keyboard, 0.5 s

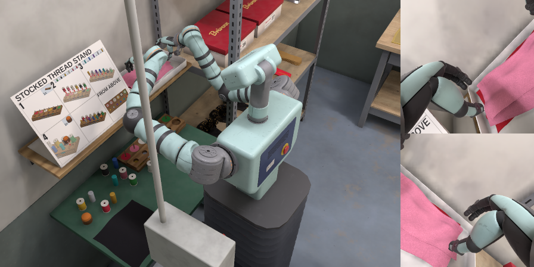R -190 1032 1541, -32 93 17, -74 -36 57, 53, tips 12 7 104, 18 72 106, 3 72 105. L -295 1030 1399, -23 96 18, 76 29 -58, 40, tips 13 -13 105, 18 -65 105, 3 -66 106. Base. Camera 1544, -2 71 71, 100 2 0

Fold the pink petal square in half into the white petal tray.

R> d12 r12 s17 k1 q1 l2 L> d20 r12 s18 k2 l4
